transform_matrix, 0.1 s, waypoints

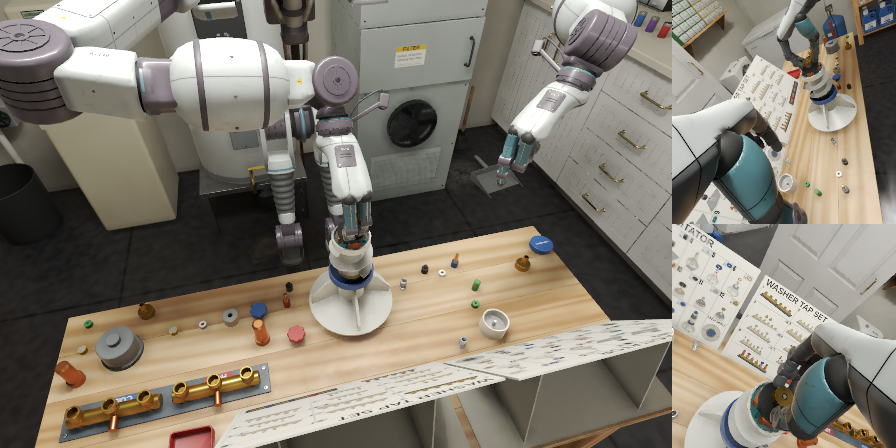R 555 7 287, 0 -1 -100, 100 -7 0, 24, tips 21 35 153, 34 80 155, 8 79 154. L 527 360 331, 0 0 -100, -53 85 0, 56, tips 21 -6 153, 21 -110 155, 9 -54 92. Camera 1079 -138 835, -68 15 -72, 23 97 -2
right matrix: 0.071 0.998 -0.002 0.555 0.997 -0.071 -0.010 0.007 -0.011 -0.001 -1.000 0.287; gripper: 0.024; thumb: 0.021 0.035 0.153; index: 0.034 0.080 0.155; middle: 0.008 0.079 0.154
left matrix: -0.851 -0.526 -0.004 0.527 -0.526 0.851 -0.001 0.360 0.004 0.001 -1.000 0.331; gripper: 0.056; thumb: 0.021 -0.006 0.153; index: 0.021 -0.110 0.155; middle: 0.009 -0.054 0.092

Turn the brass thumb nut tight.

right matrix: -0.636 0.771 0.001 0.555 0.771 0.636 0.000 0.006 -0.001 0.001 -1.000 0.287; gripper: 0.032; thumb: 0.021 0.032 0.153; index: 0.034 0.083 0.155; middle: 0.008 0.083 0.154
left matrix: -0.846 -0.532 -0.006 0.526 -0.532 0.846 -0.002 0.360 0.007 0.001 -1.000 0.331; thumb: 0.021 -0.005 0.153
